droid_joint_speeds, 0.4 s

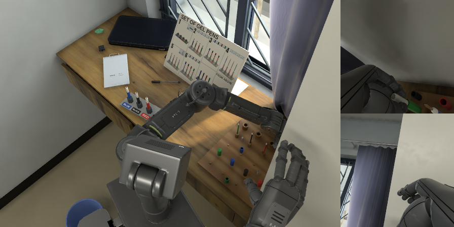R joints 55 143 14 123 -6 22 -153, 237 -122 1640, 53 74 -42, 65 -3 76, 81, tips 13 -10 103, 18 89 104, 3 90 105, -11 90 102, -24 88 86. L joints 88 24 -116 69 78 -30 32, 656 92 981, 0 0 -100, -89 45 0, 3, tips 13 -31 105, 20 -49 105, 5 -45 105, -8 -34 54, -18 -33 49. Torso joints 842. Base. Camera 5 -276 2165, 22 53 -82, 87 -49 -8

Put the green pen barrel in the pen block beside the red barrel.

[0.01, 0.00, -0.01, 0.02, 0.00, -0.01, 0.00, 0.00, 0.000, 0.000, 0.000, 0.000, 0.000, 0.000, 0.000, 0.000, 0.000, 0.000, 0.000, 0.000, 0.000, 0.000, 0.000, 0.25, 0.09, 0.05, 0.18, 0.15, -0.20, -0.05, 1.00, 0.000, 0.000, 0.000, 0.000, 0.000, 0.000, 0.000, 0.000, 0.000, 0.000, 0.000, 0.000, 0.000, 0.000, 0.000, 0.005, 0.000, 0.000, 0.000]
